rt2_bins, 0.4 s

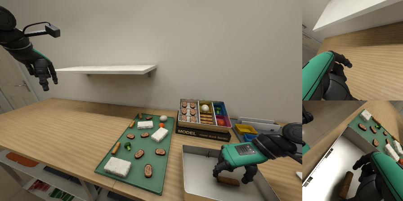R 427 -153 40, -1 1 -100, -6 100 1, 48, tips 15 4 125, 15 90 125, 6 43 74, -10 40 66, -22 39 59. L 423 524 339, -1 4 -100, -75 -66 -2, 58, tips 15 4 125, 15 -95 125, 6 -43 74, -10 -40 66, -21 -39 60. Base. Head 17 16. Camera 158 27 428, 87 28 -41, 28 -96 -4

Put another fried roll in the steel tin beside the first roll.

0 128 128 165 128 128 122 127 128 128 128 128 128 128 128 128 128 128 128 128 128 128 128 132 96 53 144 141 94 137 128 118 129 128 138 129 128 128 126 128 127 127 128 128 128 128 128 128 128 128
